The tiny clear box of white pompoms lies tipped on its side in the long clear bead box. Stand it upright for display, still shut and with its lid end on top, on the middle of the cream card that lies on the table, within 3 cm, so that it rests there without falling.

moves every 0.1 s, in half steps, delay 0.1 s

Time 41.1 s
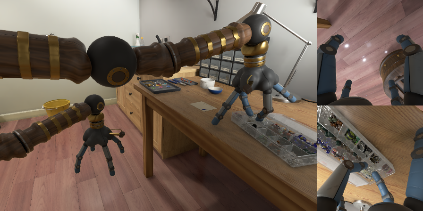C521 R584559391523597505481499598025t500477679i646500657m500522679r354500658e472509347 L432633419500600500565500424195t500610679i610500679m500390679r390500679e368570337

hold
hold
hold
hold
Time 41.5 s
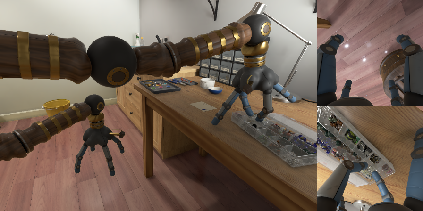C521 R584559391523597505481499598026t500477679i646500657m500522679r354500658e472509347 L432633419500600500565500424195t500610679i610500679m500390679r390500679e368570337

Rm501498499
hold
Rm501499499
hold
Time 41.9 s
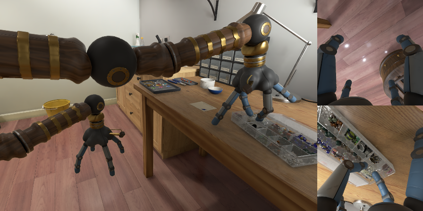C521 R584559391523597505481499598026t500477679i646500657m500522679r354500658e472509347 L432633419500600500565500424195t500610679i610500679m500390679r390500679e368570337

hold
Rm500498500
hold
hold
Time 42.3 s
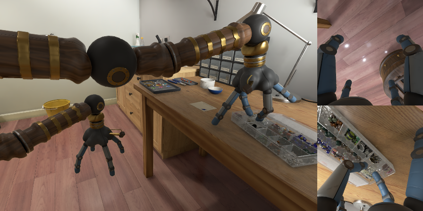C521 R584559391523597505481499598027t500477679i646500657m500523679r354500658e472509347 L432633419500600500565500424195t500610679i610500679m500390679r390500679e368570337

hold
hold
Rm500497499
hold
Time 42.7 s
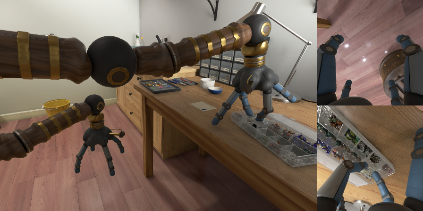C521 R584559391523597505481499598027t500477679i646500657m500523679r354500658e472509347 L432633419500600500565500424195t500610679i610500679m500390679r390500679e368570337

Rm500497498
hold
hold
hold
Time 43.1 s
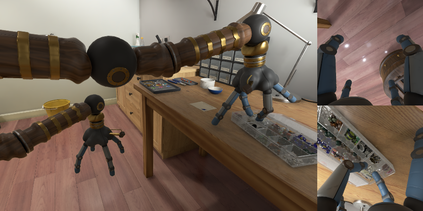C521 R584559391523597505481499598026t500477679i646500657m500522679r354500658e472509347 L432633419500600500565500424195t500610679i610500679m500390679r390500679e368570337

hold
hold
hold
hold
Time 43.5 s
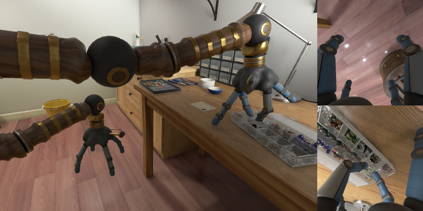C521 R584559391523597505481499598026t500477679i646500657m500522678r354500658e472509347 L432633419500600500565500424195t500610679i610500679m500390679r390500679e368570337

hold
R497498503m500499500
R498500506499500502500
R496502505499502502500
